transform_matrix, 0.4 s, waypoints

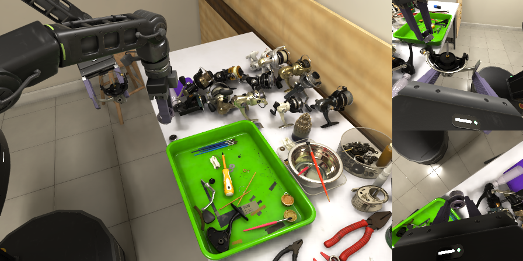R 630 49 116, 1 0 -100, 36 93 1, 42. L 483 195 106, 9 -77 -63, -99 1 -15, 87. Camera 554 -554 660, 17 67 -72, 94 -33 -8
right matrix: -0.931 0.364 0.013 0.630 0.364 0.931 0.002 0.049 -0.012 0.007 -1.000 0.116; gripper: 0.042
left matrix: -0.120 -0.989 0.087 0.483 -0.638 0.010 -0.770 0.195 0.761 -0.148 -0.632 0.106; gripper: 0.087

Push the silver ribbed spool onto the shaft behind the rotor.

right matrix: -0.944 0.183 0.273 0.586 0.203 0.978 0.045 0.096 -0.259 0.098 -0.961 0.210; gripper: 0.033
left matrix: -0.121 -0.989 0.088 0.482 -0.637 0.009 -0.770 0.195 0.761 -0.149 -0.631 0.107; gripper: 0.078
